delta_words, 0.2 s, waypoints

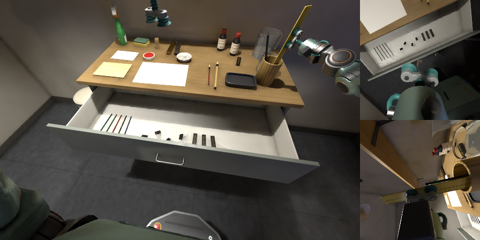R 442 267 634, -41 -4 91, -3 100 3, 0. L -54 135 411, 12 99 0, 68 -8 -73, 40. Camera 718, 0 78 63, 100 0 0

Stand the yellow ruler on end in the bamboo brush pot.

R right 3 down 2 near 4 tipaway 1 L right 0
